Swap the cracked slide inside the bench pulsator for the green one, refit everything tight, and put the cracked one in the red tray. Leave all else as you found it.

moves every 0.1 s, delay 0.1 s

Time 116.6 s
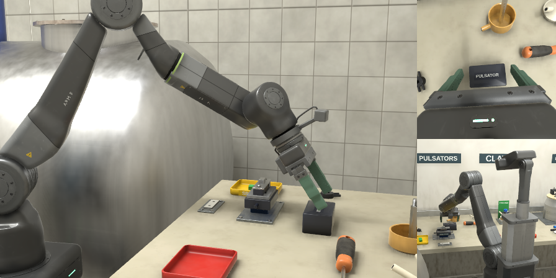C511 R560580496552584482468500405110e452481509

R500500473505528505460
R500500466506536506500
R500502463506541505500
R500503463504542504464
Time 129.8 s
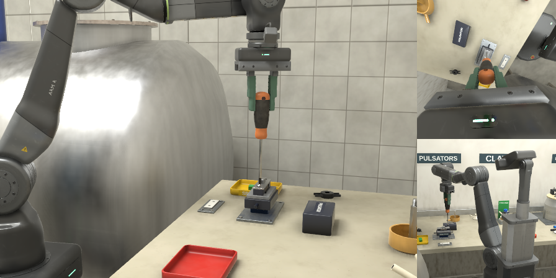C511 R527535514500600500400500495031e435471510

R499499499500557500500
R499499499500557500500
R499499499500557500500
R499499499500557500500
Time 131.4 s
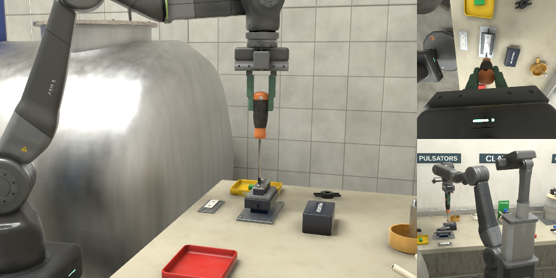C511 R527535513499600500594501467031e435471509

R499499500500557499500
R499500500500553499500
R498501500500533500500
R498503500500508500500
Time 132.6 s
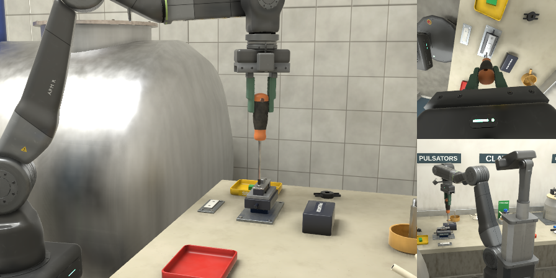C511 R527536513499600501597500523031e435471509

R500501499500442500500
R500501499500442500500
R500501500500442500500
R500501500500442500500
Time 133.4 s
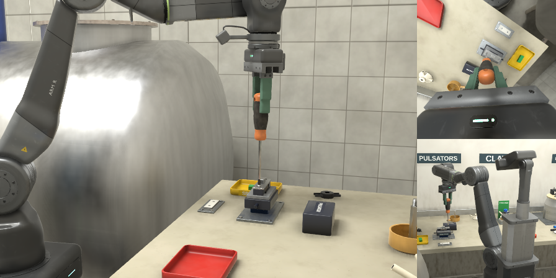C511 R527536513499600500464500593031e436472510

R500501500500442499500
R500501500500442499500
R500501500500442499500
R500501501500441499500
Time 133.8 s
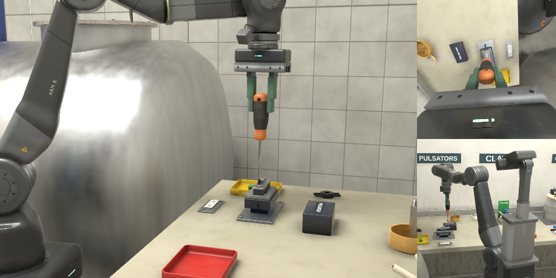C511 R527536514499600499406499534031e436472510

R499501501500441499500
R499501500501446499500
R499501500501466500500
R500501500501487500500
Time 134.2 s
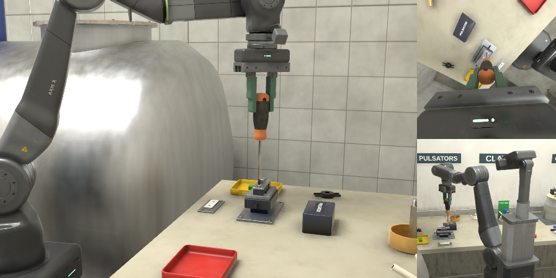C511 R527536514499600499410499457031e435471510

hold
hold
R499499500
R499496500500503499500
R499496500500523499500
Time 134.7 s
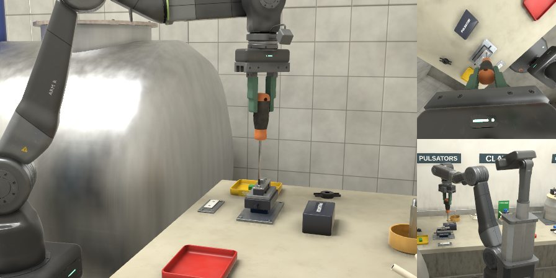C511 R527536514499600499412499453031e435471510

R500497500500545499500
R499498499500555499500
R499499499500557500500
R499499499500557500500
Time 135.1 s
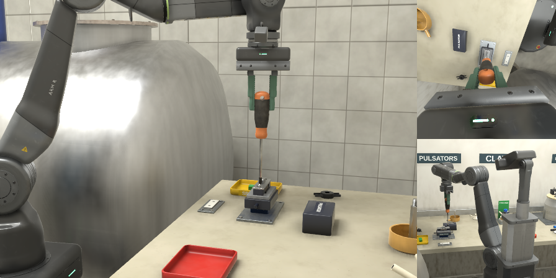C511 R527535514500600499401500516031e435471510

R499499499500557500500
R499499499500557500500
R499499499500557500500
R499499499500557500500
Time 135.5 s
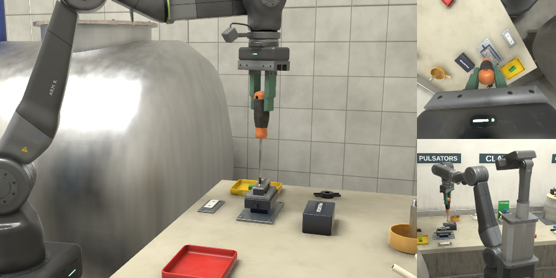C511 R528535514499600500448500585031e436472510

R498499499500557499500
R498499499500557499500
R498499499500557500500
R498499499500557500500
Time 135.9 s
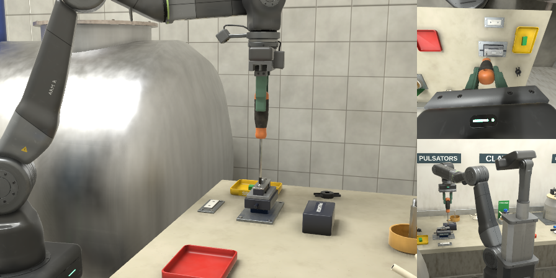C511 R527535513499600500540500592031e435471509

R498499500500557500500
R498499500500557499500
R498499500500557499500
R498499500500557500500
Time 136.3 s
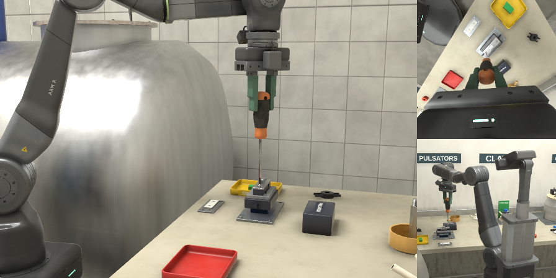C511 R527535513500600500595500530031e435471509

R498498500500557500500
R498499500500557500500
R498499500500557499500
R499499500500557499500
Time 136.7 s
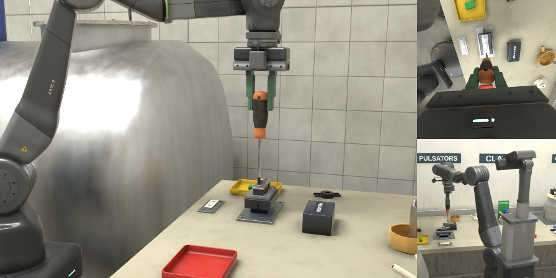C511 R527535514499600501590501457031e435471509

R499499500500553500500
R499502500500533500500
R499504500500508500500
R499502500500478500500
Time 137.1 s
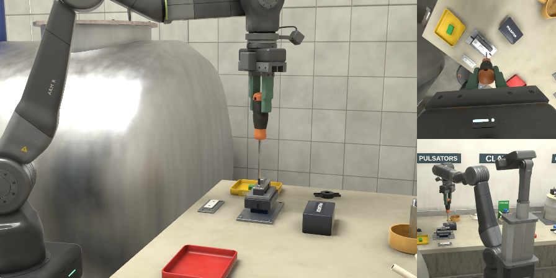C511 R527536514500600500549500413031e434471509

R499501499500455500500
R499501499500445500500
R499501499500442500500
R500501499500442500500
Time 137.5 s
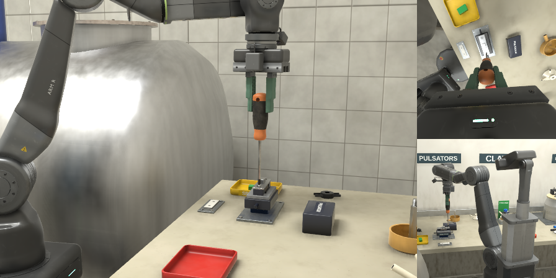C511 R527536513500600500592500460031e434471509

R500501499500442500500
R500501499500442500500
R500501499500442500500
R500501499500442500500
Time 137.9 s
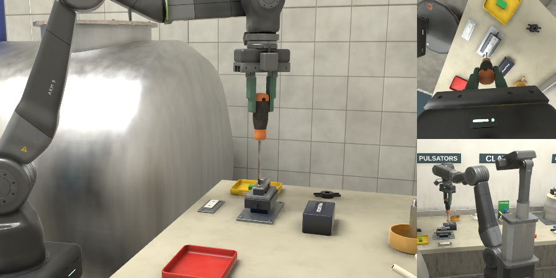C511 R527536513499600500590501543031e435471509

R500501499500442500500
R500501499500442500500
R500501500500442499500
R500501500500441499500
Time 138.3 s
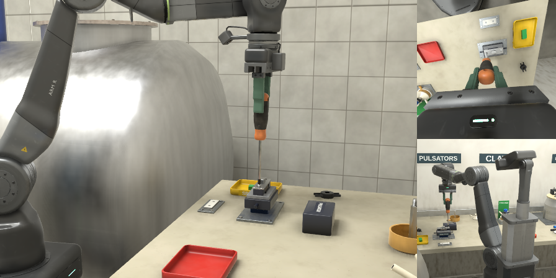C511 R527536513498600500527500596031e436472509

R500501500500441499500
R500501500500442499500
R500501500500442499500
R500501500500442499500
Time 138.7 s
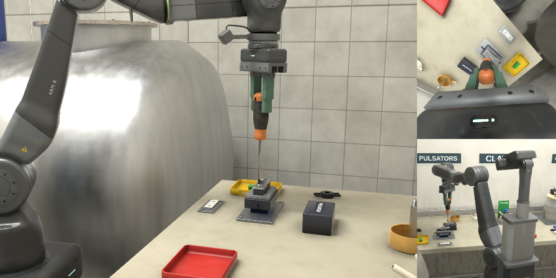C511 R527536514499600500444499583031e436472510

R500501500500442499500
R500501501500442499500
R500501501500442499500
R499501500501442499500
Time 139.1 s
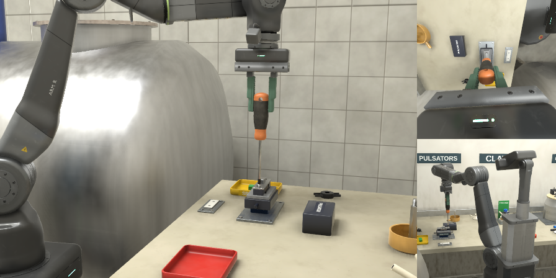C511 R527536514499600499401499512031e435472510

R499501500501446499500
R499501500501465499500
hold
hold
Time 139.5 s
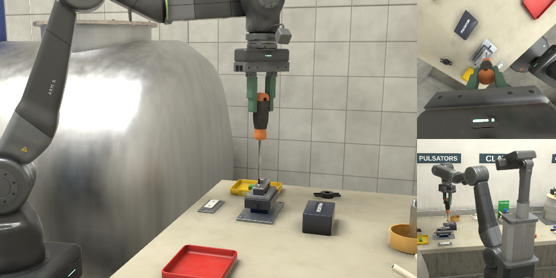C511 R527536514499600499412499452031e435471510

hold
R500499501
R500496501500503500500
R500496500500523499500
R499497499501545499500
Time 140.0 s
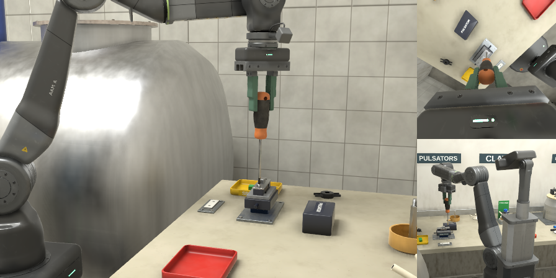C511 R527535514499600499409499458031e435471510

R499498499500555500500
R499499499500556500500
R499500499500557500500
R499499499500557500500
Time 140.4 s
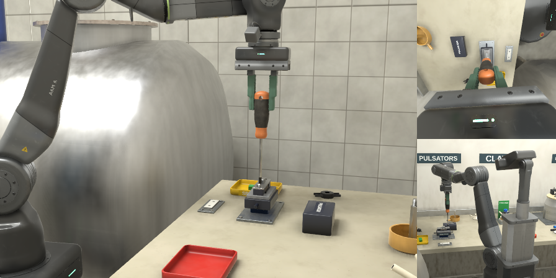C511 R527535514499600500411499546031e435471510

R499499499500557500500
R499499499500557500500
R498499499500557500500
R498499499500557500500
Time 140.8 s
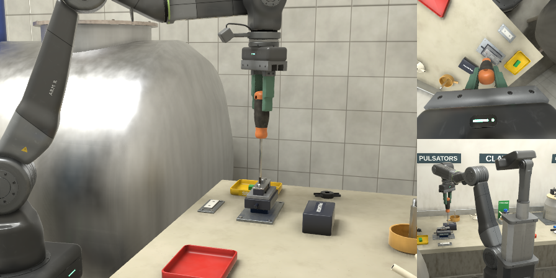C511 R528535513499600500467500594031e436472510

R498498499500557499500
R499499499500557499500
R498499499500557500500
R498499499500557500500
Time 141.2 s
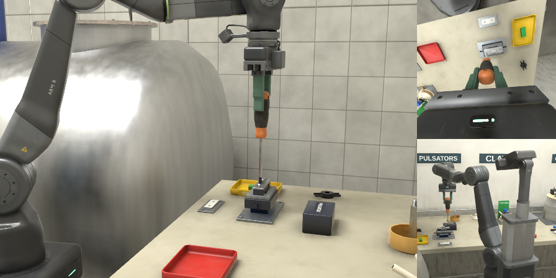C511 R527535513499600500558500581031e435471509

R498499500500557500500
R498499500500557500500
R498499500500557500500
R498499500500557500500
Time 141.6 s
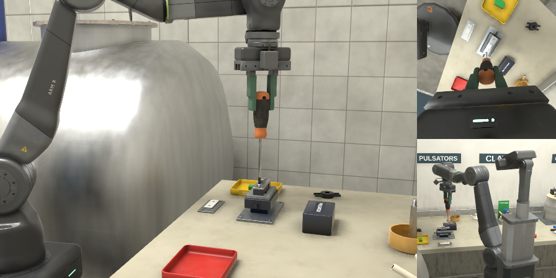C511 R527535513499600501598501520031e435471509

R498499500500557499500
R498499500499557499500
R498498500500557500500
R499499501500553500500
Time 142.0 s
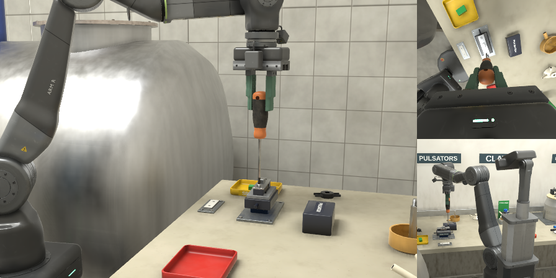C511 R527535514500600500572500431031e434471509

R499502500500534500500
R499504500500508500500
R499503499500478500500
R499501499500455500500
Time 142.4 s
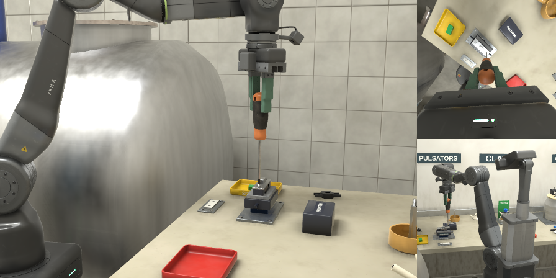C511 R527536514500600500560500420031e434471509

R499501499500445500500
R500501499500442500500
R500501499500442500500
R500501499500442500500
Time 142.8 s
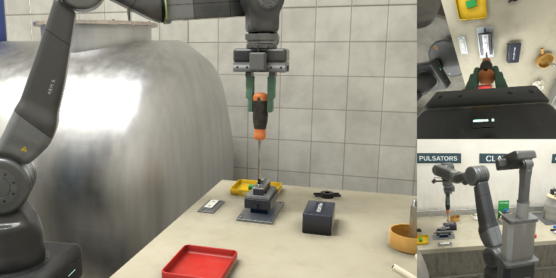C511 R527536513500600500598500481031e434471509

R500501499500442500500
R500501499500442500500
R500501499500442500500
R500501499500442500500
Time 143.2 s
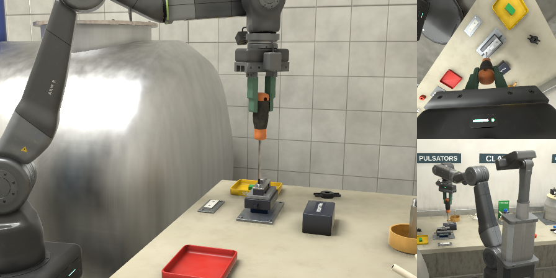C511 R527536513499600500579501561031e435471509

R500501499500441500500
R500501500500441500500
R500501500500442499500
R500501500500442499500
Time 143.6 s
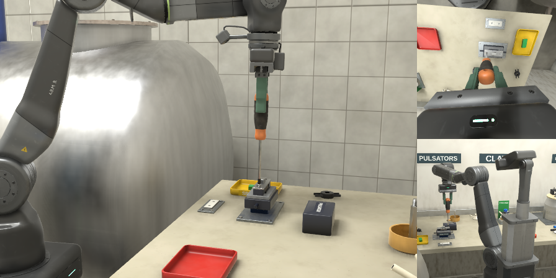C511 R527536513498600500494500600031e436472509

R500501500500442499500
R500501500500442499500
R500501500500442499500
R500501500500442499500
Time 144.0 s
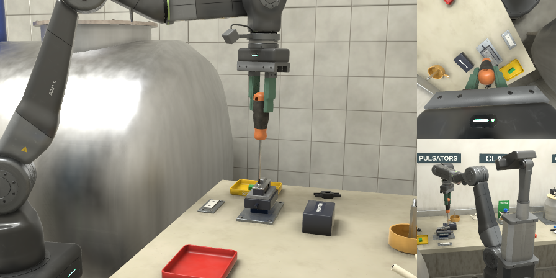C511 R527536514499600500421499561031e436472510

R500501500500442499500
R499501501500442499500
R499501501500442499500
R499501500501445500500
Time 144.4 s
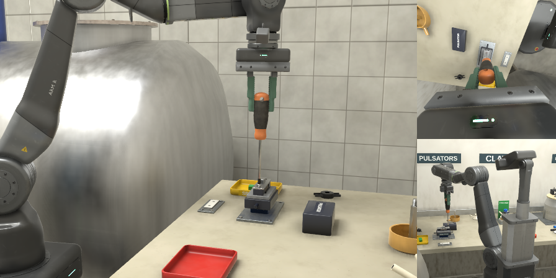C511 R527536514499600499400499491031e435471510

R500501500501465500500
hold
R499501500500497499500
hold
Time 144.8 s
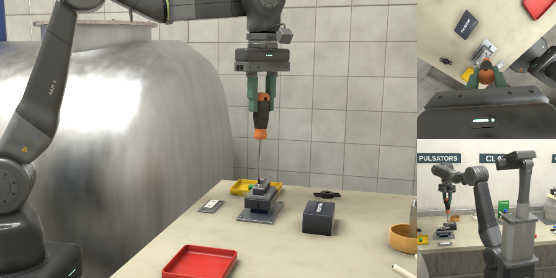C511 R527536514499600499412499452031e435471510

hold
R500499500
R500496500501503499500
R500496500500523499500
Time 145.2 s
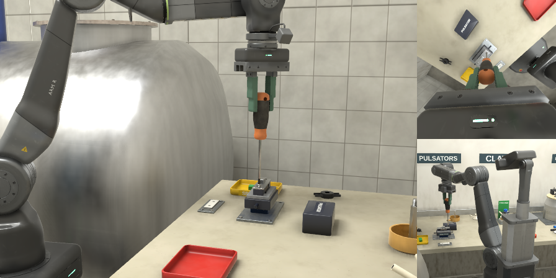C511 R527536514499600499412499452031e435471510

R500497500500545499500
R499498499500555500500
R499499499500557500500
R499499499500557500500
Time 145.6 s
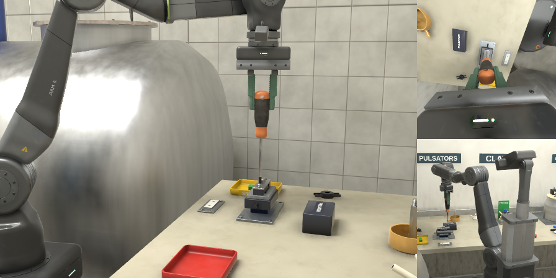C511 R527535514499600499401499516031e435471510

R499499499500557499500
R499499499500557499500
R498499499500557500500
R498499499500557500500
